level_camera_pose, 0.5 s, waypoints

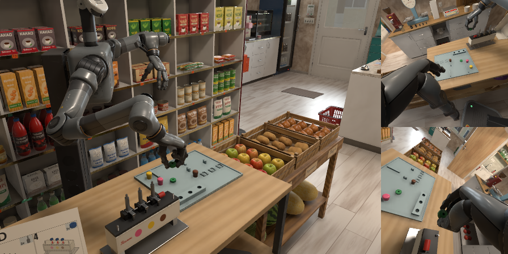R -63 529 911, 0 100 1, 88 0 47, 19, tips 17 28 124, 25 64 124, 6 62 124, -14 43 56. L -194 396 1466, -34 92 -18, -80 -19 56, 96, tips 17 13 122, 29 -106 123, 6 -107 125, -18 -107 121. Base. Camera 1616, 0 40 92, 100 0 0
R484632478500600501588500547019t500500500i500500500m500500500r500500500 L452599616466592482420481556096t500500500i500500500m500500500r500500500 B500500500

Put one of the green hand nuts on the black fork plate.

R455631439499600500597501523004t502520495i499492498m500491496
